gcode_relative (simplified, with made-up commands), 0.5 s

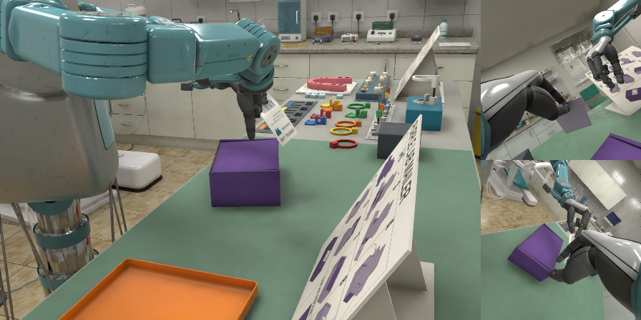R 418 -218 1041, 5 16 -99, 34 93 17, 10, tips 15 29 125, 15 65 126, 6 44 74. L 483 -87 1063, 33 -69 -65, -47 47 -74, 0, tips 16 -40 123, 17 -51 125, 6 -45 63. Base. Camera 176 -1074 1300, 23 91 -34, 96 -26 -5

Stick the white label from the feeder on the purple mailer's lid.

M100 (base) -47.2 -89.2 15.4
